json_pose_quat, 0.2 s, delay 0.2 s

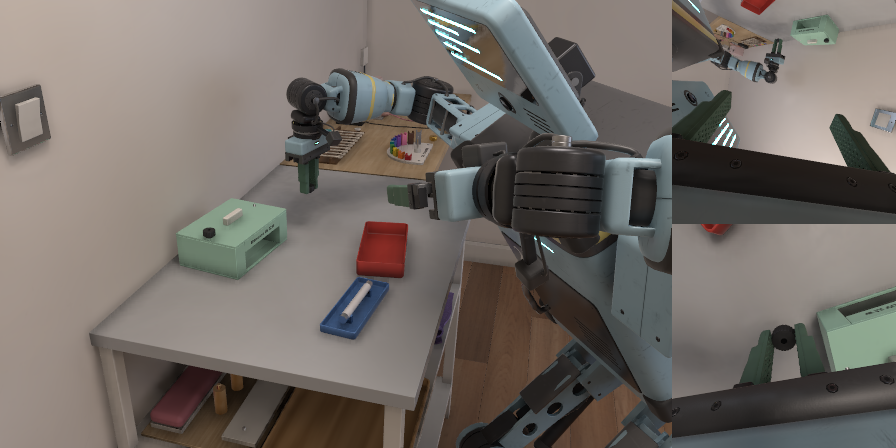R 370 -560 123, 0 -1 -100, 76 65 -1, 25. L 408 173 406, 0 -94 -34, 100 0 -1, 110. Base. Camera 730 785 683, -27 -86 -43, -95 30 0
{"right": {"position": [0.370, -0.560, 0.123], "rotation": [0.000, -0.420, -0.908, 0.004], "gripper": 0.025}, "left": {"position": [0.408, 0.173, 0.406], "rotation": [0.404, 0.577, 0.581, -0.407], "gripper": 0.110}, "base": [0.000, 0.000, 0.000]}

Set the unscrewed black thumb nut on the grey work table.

{"right": {"position": [0.343, -0.554, 0.058], "rotation": [0.001, -0.550, -0.835, 0.002], "gripper": 0.000}, "left": {"position": [0.408, 0.172, 0.406]}}
